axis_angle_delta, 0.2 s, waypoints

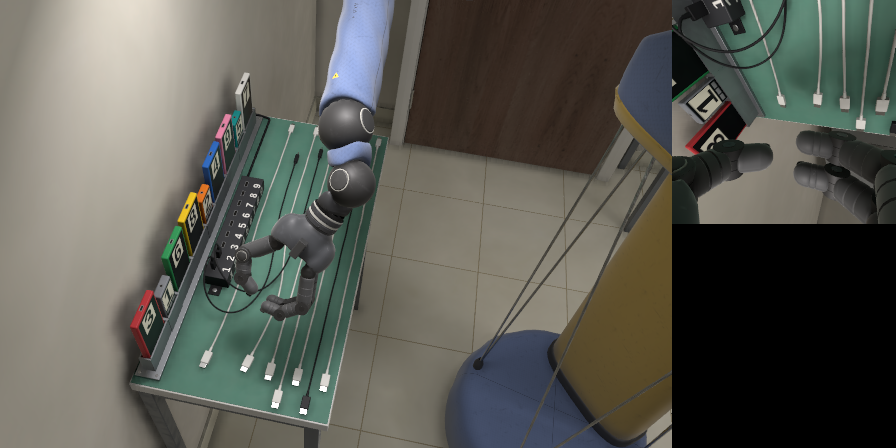R 751 -223 942, 69 12 -72, -51 78 -36, 18, tips 0 -21 159, 15 20 160, -15 20 160. Base. Camera 896 324 1889, -28 -54 -79, -91 41 4

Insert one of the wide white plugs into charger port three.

position: 0.6 0.7 -1.2; rotation: -0.48 0.76 0.44 8.0; gripper: 1.9; thumb: 0.0 0.0 0.0; index: 0.0 0.1 0.0; middle: 0.0 0.0 0.0
base: 0.0 0.0 0.0
